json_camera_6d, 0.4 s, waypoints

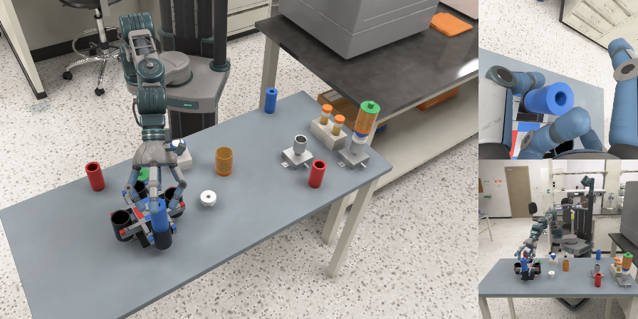R -207 112 1056, 5 100 -1, -99 5 -12, 55, tips 0 -37 158, 93 0 158, 0 37 158, 24 0 99. Base. Camera 1055, 4 -69 -73
{"arm": {"position": [-0.207, 0.112, 1.056], "rotation": [0.118, -0.018, -0.993, -0.992, 0.050, -0.119], "gripper": 0.055, "thumb": [0.000, -0.037, 0.158], "index": [0.093, 0.000, 0.158], "middle": [0.000, 0.037, 0.158], "ring": [0.024, 0.000, 0.099]}, "base": [0.000, 0.000, 0.000]}

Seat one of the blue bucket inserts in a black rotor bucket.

{"arm": {"position": [-0.203, 0.122, 1.025], "rotation": [0.118, -0.018, -0.993, -0.992, 0.050, -0.119], "gripper": 0.055, "thumb": [0.000, -0.038, 0.157], "index": [0.093, 0.000, 0.158], "middle": [0.000, 0.037, 0.158], "ring": [0.023, 0.000, 0.099]}, "base": [0.001, 0.000, -0.001]}
